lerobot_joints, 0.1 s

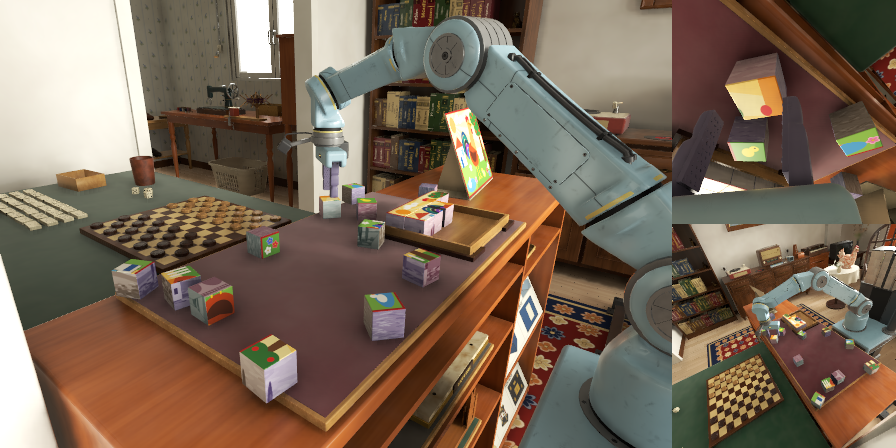R joints 11 47 -2 61 -23 86 90, 688 -125 76, 0 1 -100, 80 -60 -1, 52. Torso joints 348. Base. Camera 125 559 309, 58 -74 -34, -78 -62 0
{"j1.pos": 10.7, "j2.pos": 46.6, "j3.pos": -1.7, "j4.pos": 61.3, "j5.pos": -22.9, "j6.pos": 85.9, "j7.pos": 89.6, "grip.pos": 72, "t1.pos": 347.9, "forward.pos": 0.0, "left.pos": 0.0, "turn_left.pos": 0.0}

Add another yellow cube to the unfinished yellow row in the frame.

{"j1.pos": 11.6, "j2.pos": 47.5, "j3.pos": 0.1, "j4.pos": 63.0, "j5.pos": -23.0, "j6.pos": 82.6, "j7.pos": 91.1, "grip.pos": 72, "t1.pos": 347.7, "forward.pos": 0.0, "left.pos": 0.0, "turn_left.pos": 0.0}
